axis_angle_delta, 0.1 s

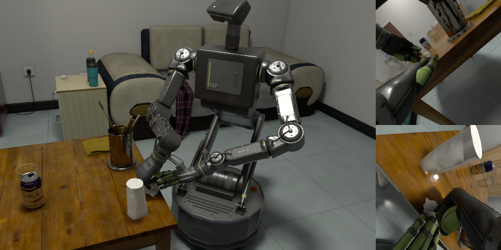R 550 -128 583, -37 -14 -92, 80 -55 -24, 0, tips 21 44 80, 17 49 125, 6 44 74, -10 40 66, -22 39 60. L 470 -64 527, 23 -33 -92, -52 75 -40, 28, tips 55 -104 74, 27 -143 97, 4 -150 106, -18 -145 98, -40 -123 85. Camera 1427 360 1323, -84 -33 -43, -39 92 5

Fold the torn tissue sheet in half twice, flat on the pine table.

right position: 0.1 -0.1 0.0; rotation: 0.32 0.91 0.26 0.1; gripper: 0.0; thumb: 0.0 0.0 -0.1; index: 0.0 0.2 0.0; middle: 0.0 -0.1 0.1; ring: 0.0 0.0 0.1; little: -0.1 0.0 0.0
left position: 0.1 0.0 -0.3; gripper: 2.8; thumb: 0.0 0.0 0.0; index: 0.0 0.0 0.0; middle: 0.0 -0.3 -0.4; ring: 0.0 0.1 0.1; little: 0.0 0.0 0.0
